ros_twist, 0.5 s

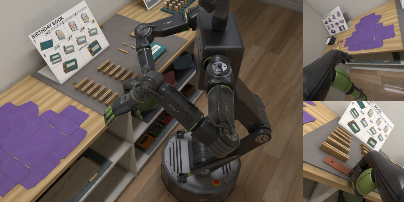R 440 -1 820, 24 -20 -95, 71 -63 31, 0, tips 21 44 80, 17 47 124, 6 44 74, -10 40 66, -23 38 60. L 402 391 1098, 0 -1 -100, -100 0 0, 96, tips 15 12 123, 21 -106 124, 4 -106 125, -13 -107 122, -28 -104 102. Base. Camera 274 1145 1990, 2 -69 -73, -100 -2 -2

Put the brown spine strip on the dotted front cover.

right_twist: {linear: {x: -0.038, y: -0.072, z: 0.036}, angular: {x: 0.00, y: 0.00, z: 0.00}}
right_gripper: {position: 0.000}
right_thumb: {thumb_x: 0.000, thumb_y: 0.000, thumb_z: 0.000}
right_index: {index_x: 0.000, index_y: 0.003, index_z: 0.000}
right_middle: {middle_x: 0.000, middle_y: 0.000, middle_z: 0.000}
right_ring: {ring_x: 0.000, ring_y: 0.000, ring_z: 0.000}
right_little: {little_x: 0.000, little_y: 0.000, little_z: 0.000}
left_twist: {linear: {x: 0.000, y: 0.000, z: 0.000}, angular: {x: 0.00, y: 0.00, z: 0.00}}
left_gripper: {position: 0.096}
left_thumb: {thumb_x: 0.000, thumb_y: 0.000, thumb_z: 0.000}
left_index: {index_x: 0.000, index_y: 0.000, index_z: 0.000}
left_middle: {middle_x: 0.000, middle_y: 0.000, middle_z: 0.000}
left_ring: {ring_x: 0.000, ring_y: 0.000, ring_z: 0.000}
left_little: {little_x: 0.000, little_y: 0.000, little_z: 0.000}
cmd_vel: {linear: {x: 0.000, y: 0.000}, angular: {z: 0.000}}
